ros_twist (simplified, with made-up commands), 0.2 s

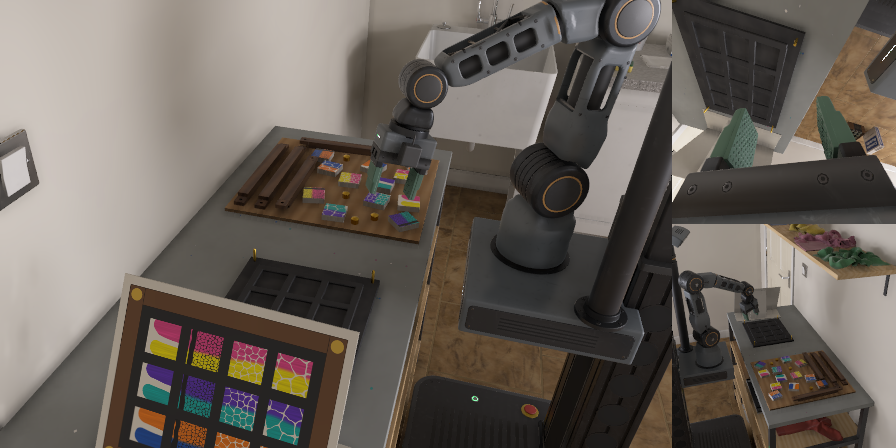R 339 148 227, 16 18 -97, -89 -39 -22, 62. Base. Camera 221 1071 737, 19 -82 -54, -97 -25 4

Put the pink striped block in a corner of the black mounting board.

twist: {linear: {x: 0.000, y: -0.228, z: -0.085}, angular: {x: -0.14, y: 0.12, z: -0.22}}
gripper: {position: 0.062}
cmd_vel: {linear: {x: 0.000, y: 0.000}, angular: {z: 0.00}}
